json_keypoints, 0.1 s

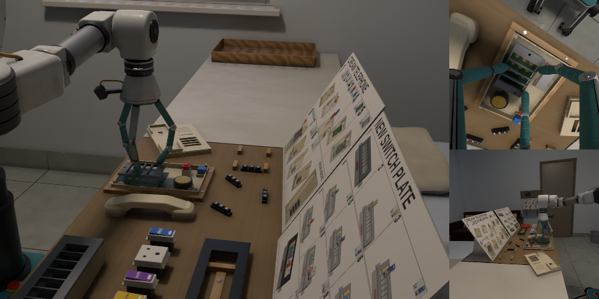R 490 -91 829, 0 0 -100, 0 100 0, 59, tips 0 -39 199, 28 19 198, -29 19 198. Camera 809 -1050 1295, -13 91 -40, 99 15 2
{"arm": {"points": [490.1, -90.7, 949.3, 490.1, -130.4, 829.3, 489.8, -51.0, 829.2], "thumb": [0.0, -39.5, 198.5], "index": [27.9, 19.5, 198.2], "middle": [-28.8, 19.3, 198.0]}}

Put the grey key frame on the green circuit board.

{"arm": {"points": [490.7, -90.4, 946.6, 490.3, -123.4, 826.8, 489.5, -59.0, 826.4], "thumb": [0.0, -34.3, 197.9], "index": [26.0, 15.6, 197.6], "middle": [-26.8, 15.4, 197.4]}}
